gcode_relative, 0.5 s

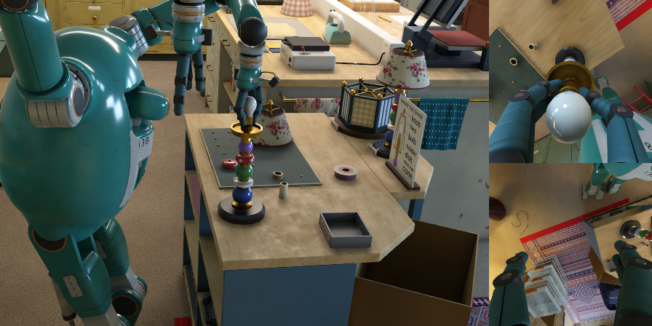R 308 -315 1248, 0 0 -100, 0 100 0, 126, tips 0 -75 146, 12 74 147, -12 74 147. L 390 107 1049, 0 0 -100, -38 -93 0, 22, tips 0 19 145, 12 -19 146, -12 -19 146. Base. Camera 531 -1464 1651, -8 90 -42, 99 12 6

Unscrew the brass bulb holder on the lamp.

T2 G91 G1 X0.5 Y-0.3 Z1.0 A0.4 B-0.1 C62.5 S6.9
T2 M100 (thumb) 0.0 -1.9 -1.6
T2 M100 (index) 0.0 2.1 -1.2
T2 M100 (middle) 0.0 1.3 -1.3
